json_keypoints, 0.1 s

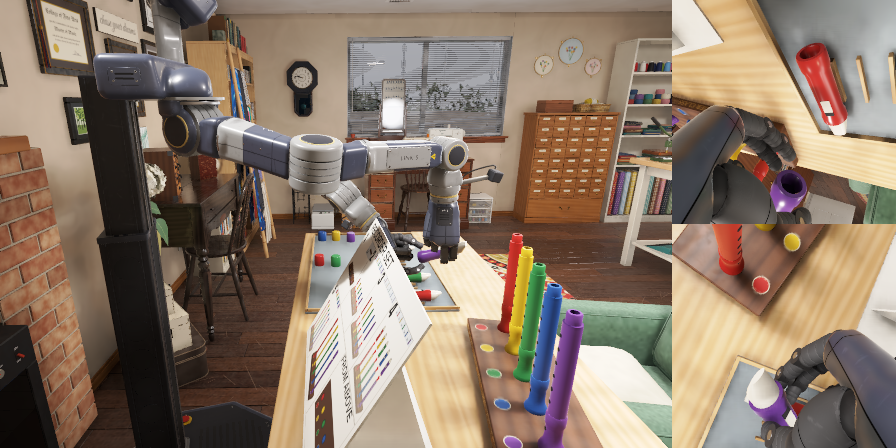R 623 -332 162, 32 57 -76, -34 -68 -65, 21, tips 15 28 124, 23 64 125, 6 64 125, -10 40 58, -21 40 53. L 578 -275 130, 95 -18 -24, 30 61 73, 42, tips 15 -18 124, 24 -75 125, 6 -75 125, -10 -42 59, -22 -41 54. Base. Camera 128 -1125 496, 26 92 -29, 96 -27 -1
{"right": {"points": [584.9, -400.3, 253.4, 629.9, -318.2, 175.5, 615.7, -346.1, 148.8], "thumb": [15.1, 27.7, 124.4], "index": [23.4, 64.0, 125.4], "middle": [6.4, 63.7, 125.4], "ring": [-9.7, 40.4, 58.2], "little": [-21.3, 39.8, 52.8]}, "left": {"points": [463.8, -253.2, 159.4, 587.5, -255.7, 152.7, 568.8, -293.6, 107.3], "thumb": [15.2, -18.3, 124.5], "index": [24.0, -75.2, 125.5], "middle": [6.1, -75.4, 125.5], "ring": [-10.2, -41.6, 58.9], "little": [-22.2, -40.7, 53.7]}, "base": [0.0, 0.0, 0.000]}

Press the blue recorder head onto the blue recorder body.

{"right": {"points": [580.8, -432.2, 274.9, 627.0, -360.9, 189.2, 618.2, -380.0, 172.7], "thumb": [17.3, 49.9, 117.3], "index": [21.6, 51.5, 121.5], "middle": [5.9, 52.3, 120.9], "ring": [-9.8, 41.3, 57.0], "little": [-21.0, 40.2, 51.9]}, "left": {"points": [453.5, -218.3, 155.3, 577.2, -218.9, 145.5, 557.0, -259.3, 100.5], "thumb": [15.3, -17.2, 124.5], "index": [24.0, -75.9, 125.4], "middle": [6.0, -76.2, 125.4], "ring": [-10.2, -40.5, 62.6], "little": [-21.6, -40.0, 56.5]}}
